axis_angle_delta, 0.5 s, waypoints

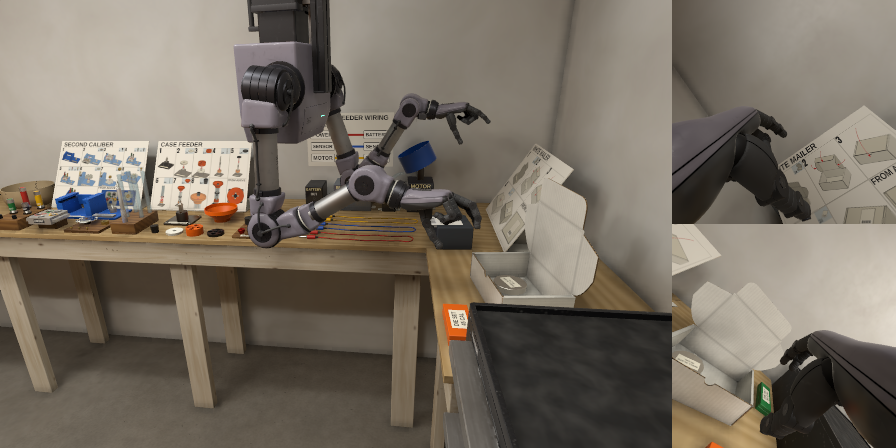R 496 -297 196, 57 -15 -81, 82 10 56, 75, tips 15 2 125, 25 92 125, 5 92 125, -11 40 66, -27 38 60. L 528 293 337, 65 4 -76, -76 -5 -65, 62, tips 15 6 124, 25 -99 125, 5 -43 74, -11 -40 66, -27 -38 59. Base. Camera 486 -1177 535, -27 90 -35, 96 28 -2

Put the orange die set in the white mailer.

right position: 2.4 -5.8 -6.9; rotation: -0.52 0.85 -0.10 36.0; gripper: 7.5; thumb: 0.0 0.0 0.0; index: 0.0 0.1 0.1; middle: 0.0 0.0 0.0; ring: 0.0 0.0 0.0; little: 0.0 0.0 0.0
left position: 0.0 0.0 0.0; gripper: 6.2; thumb: 0.0 0.0 0.0; index: 0.0 -0.1 0.0; middle: 0.0 0.0 0.0; ring: 0.0 0.0 0.0; little: 0.0 0.0 0.0
